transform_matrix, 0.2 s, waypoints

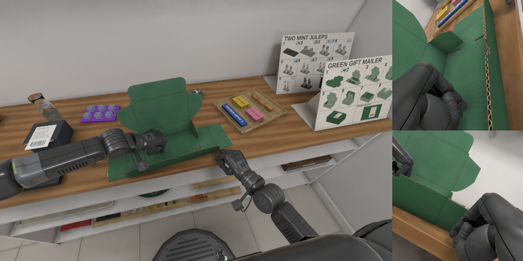R 379 -167 823, 61 37 -70, 71 11 69, 0, tips 21 44 80, 17 48 124, 6 44 74, -10 40 66, -22 39 60. L 471 46 816, 15 -8 -98, -51 85 -15, 0, tips 21 -44 80, 18 -44 123, 6 -44 75, -10 -40 66, -22 -39 60. Base. Head -12 48. Camera 82 -15 1383, 63 -14 -77, -21 -98 1
right matrix: -0.336 0.715 0.613 0.379 0.921 0.115 0.372 -0.167 0.195 0.690 -0.697 0.823; gripper: 0.000; thumb: 0.021 0.044 0.080; index: 0.017 0.048 0.124; middle: 0.006 0.044 0.074; ring: -0.010 0.040 0.066; little: -0.022 0.039 0.060
left matrix: -0.847 -0.508 0.154 0.471 -0.523 0.848 -0.082 0.046 -0.089 -0.150 -0.985 0.816; gripper: 0.000; thumb: 0.021 -0.044 0.080; index: 0.018 -0.044 0.123; middle: 0.006 -0.044 0.075; ring: -0.010 -0.040 0.066; little: -0.022 -0.039 0.060
base: 0.000 0.000 0.000
head: -0.207 0.839

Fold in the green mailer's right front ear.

right matrix: -0.350 0.703 0.619 0.414 0.921 0.136 0.366 -0.173 0.173 0.698 -0.695 0.817; gripper: 0.001; thumb: 0.021 0.044 0.081; middle: 0.006 0.044 0.075
left matrix: -0.850 -0.506 0.145 0.469 -0.520 0.851 -0.078 0.045 -0.084 -0.141 -0.986 0.807; thumb: 0.021 -0.044 0.081; index: 0.015 -0.061 0.128; ring: -0.010 -0.040 0.067; little: -0.022 -0.038 0.059
base: 0.001 0.000 0.000
head: -0.203 0.838
